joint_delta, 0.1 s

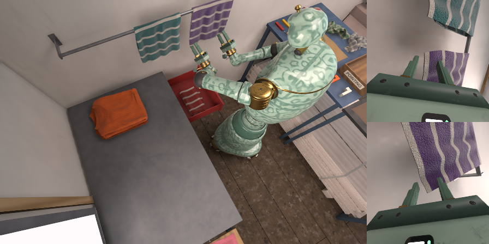R joints 34 24 -65 96 -69 -81 42, 537 -110 1063, 83 -3 55, -55 1 84, 46. L joints 81 16 -127 84 -2 -127 87, 596 97 1064, 84 -3 55, -55 2 84, 46. Torso joints 361. Base. Camera 18 803 1996, 25 -27 -93, -72 -70 1

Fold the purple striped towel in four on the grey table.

R504498501495487494509500 L499503503495489492505500
